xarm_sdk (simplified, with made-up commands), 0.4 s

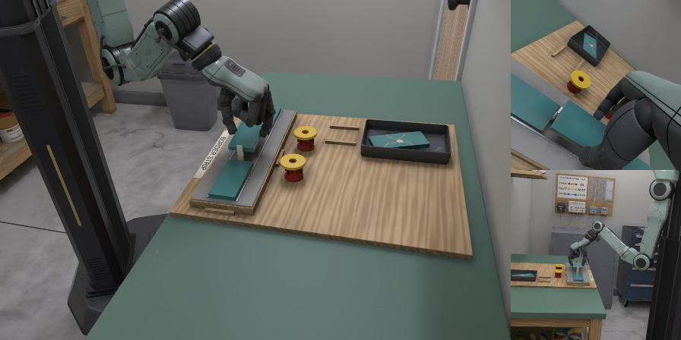R 385 -332 86, -3 -1 -100, 91 -41 -2, 32, tips 17 21 149, 20 89 150, 8 54 75, -14 52 67. Camera 328 -1161 555, 6 82 -57, 99 -13 -7
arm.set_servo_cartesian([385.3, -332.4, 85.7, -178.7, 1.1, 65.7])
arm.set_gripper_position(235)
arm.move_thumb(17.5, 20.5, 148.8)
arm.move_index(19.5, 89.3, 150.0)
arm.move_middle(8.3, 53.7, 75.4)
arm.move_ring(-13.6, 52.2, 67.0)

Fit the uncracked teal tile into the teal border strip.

arm.set_servo_cartesian([384.8, -332.7, 59.3, -175.5, 0.4, 65.8])
arm.set_gripper_position(97)
arm.move_thumb(18.9, 32.9, 147.4)
arm.move_index(21.1, 76.7, 148.0)
arm.move_ring(-13.6, 52.3, 67.0)
